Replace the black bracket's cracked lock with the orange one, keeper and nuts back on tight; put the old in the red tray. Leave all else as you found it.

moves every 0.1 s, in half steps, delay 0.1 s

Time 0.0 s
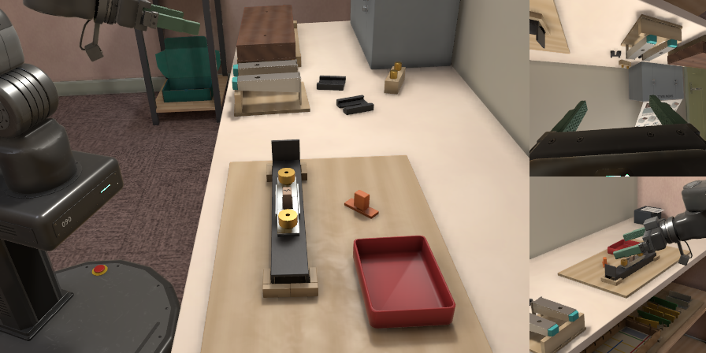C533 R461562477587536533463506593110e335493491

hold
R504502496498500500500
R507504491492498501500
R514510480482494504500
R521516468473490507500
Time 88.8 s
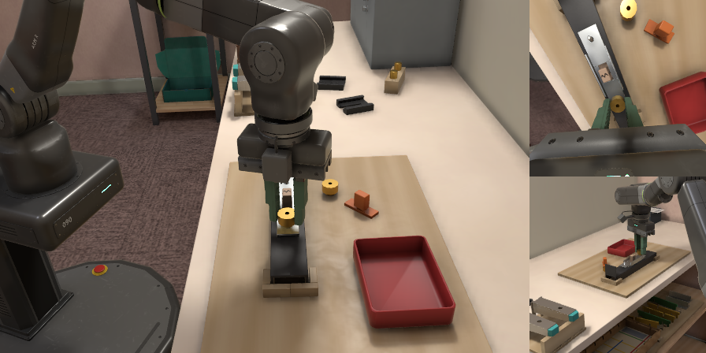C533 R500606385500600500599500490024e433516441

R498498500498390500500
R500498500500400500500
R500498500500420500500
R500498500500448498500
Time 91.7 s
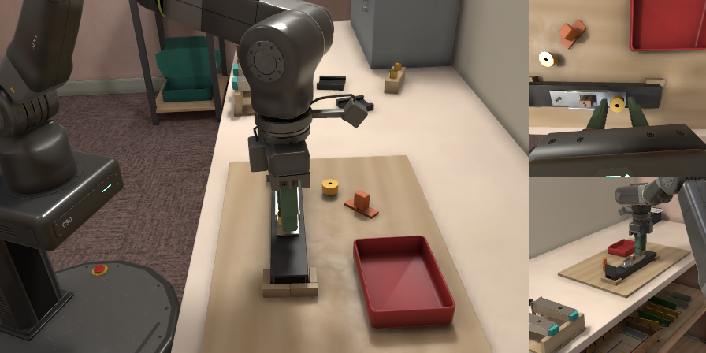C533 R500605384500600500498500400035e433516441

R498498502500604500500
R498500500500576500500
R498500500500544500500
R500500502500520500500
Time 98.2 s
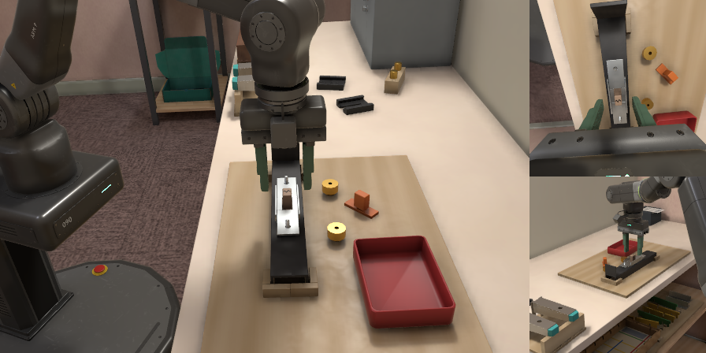C533 R500601398500600500600500498050e430510449

hold
R498502500
R498508500
R498514500
R498520502
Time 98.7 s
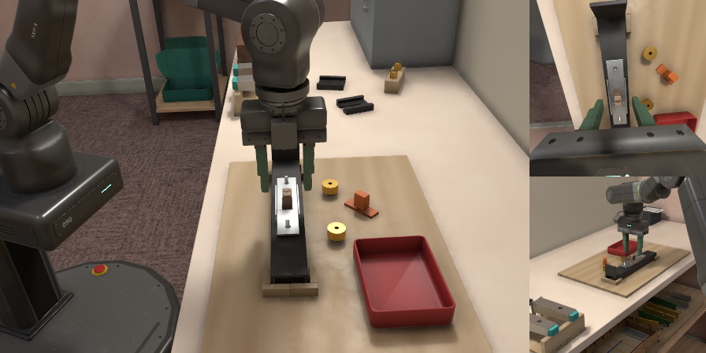C533 R500603398500600500600500498050e430511449

R500524502
R500524500
R498518500
R498510500
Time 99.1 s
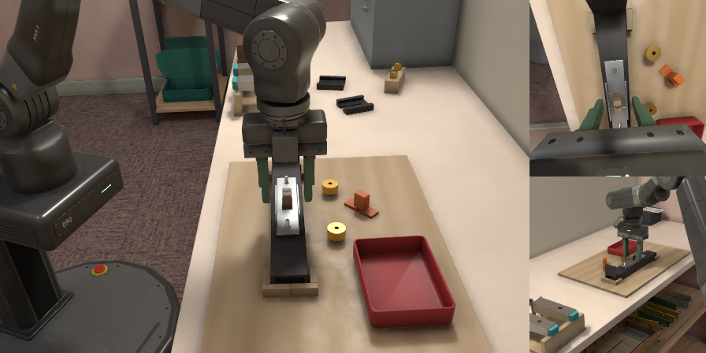C533 R500607398500600500600500498050e431512449

hold
hold
hold
R498498502500500500481
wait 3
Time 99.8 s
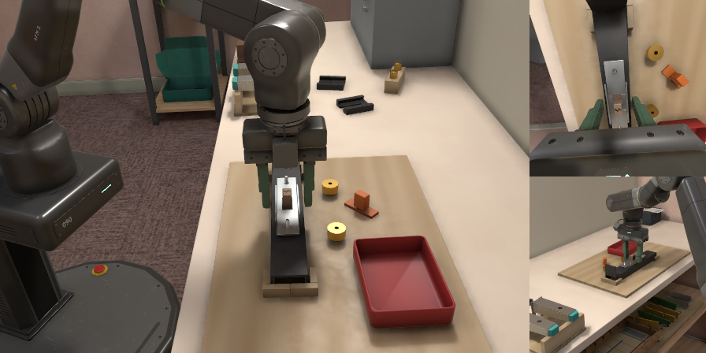C533 R500609398500600500600500498050e432512448

hold
R498498500500500500494
R498496500
R498494500
R498486502
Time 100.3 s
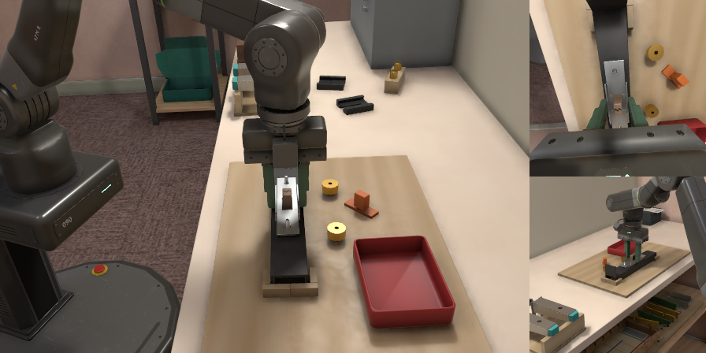C533 R500609398500600500600500498034e432512448

R500476502
R494468501
R486466500
R468472501
